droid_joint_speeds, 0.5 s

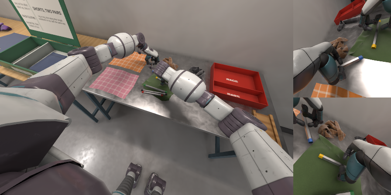R joints 72 11 -76 85 17 -90 88, 739 117 20, 1 1 -100, 94 -35 1, 15, tips 24 33 134, 26 83 135, 9 54 93. L joints 81 35 -70 48 104 -56 -61, 885 298 25, -1 -1 -100, -51 86 0, 1, tips 24 -42 133, 27 -70 135, 9 -56 79. Torso joints 513. Base. Head 24 57. Camera 156 28 671, 49 22 -84, 41 -91 0

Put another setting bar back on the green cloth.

[0.02, 0.08, 0.04, 0.14, 0.04, -0.03, -0.07, 0.87, 0.000, 0.000, 0.000, 0.000, 0.000, 0.000, 0.000, 0.000, 0.000, 0.00, 0.00, 0.00, 0.01, 0.00, 0.00, 0.00, 1.00, 0.000, 0.000, 0.000, 0.000, 0.000, 0.000, 0.000, 0.000, 0.000, 0.000, 0.000, 0.000, 0.000, 0.00, 0.00]
